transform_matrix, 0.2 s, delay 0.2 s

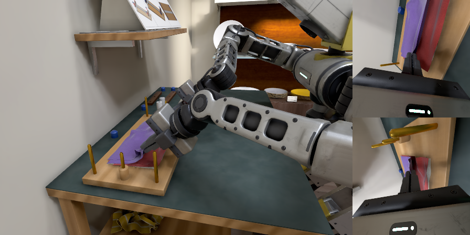R 514 98 67, 77 0 -63, -63 0 -77, 2. L 524 300 65, 76 -20 -62, -64 0 -77, 2. Base. Camera 335 738 342, 23 -89 -39, -97 -23 -3
right matrix: 0.000 -0.633 0.774 0.514 -1.000 0.002 0.002 0.098 -0.003 -0.774 -0.633 0.067; gripper: 0.002
left matrix: -0.156 -0.636 0.756 0.524 -0.979 -0.003 -0.205 0.300 0.132 -0.772 -0.622 0.065; gripper: 0.002
base: 0.000 0.000 0.000

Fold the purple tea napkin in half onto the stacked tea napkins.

right matrix: 0.001 -0.655 0.756 0.497 -1.000 -0.004 -0.002 0.098 0.005 -0.756 -0.655 0.058; gripper: 0.000
left matrix: -0.154 -0.651 0.743 0.507 -0.978 -0.005 -0.208 0.301 0.139 -0.759 -0.636 0.057; gripper: 0.000
